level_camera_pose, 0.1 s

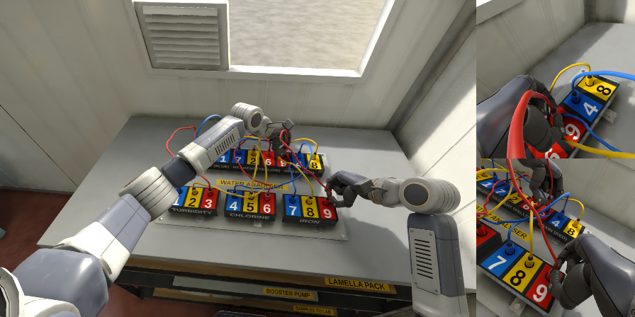R 257 520 327, -34 94 -1, -8 -2 100, 0, tips 18 39 104, 19 52 106, 7 45 63, -10 43 56, -22 42 51. L 161 519 515, 31 94 -16, -55 4 -83, 2, tips 19 -34 107, 18 -57 109, 7 -45 63, -10 -43 56, -22 -42 51. Base. Camera 1387, 0 73 68, 100 0 0
R564630332466594499492498600000t500500500i500500500m500500500r500500500l500500500 L540630379531594484445504417002t500500500i500500500m500500500r500500500l500500500 B500500500

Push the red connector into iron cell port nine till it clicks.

R564630332466594498492500600000t504525481i506475480m500500501 L540630379531594484445504417000t503473480i507527478l501501501
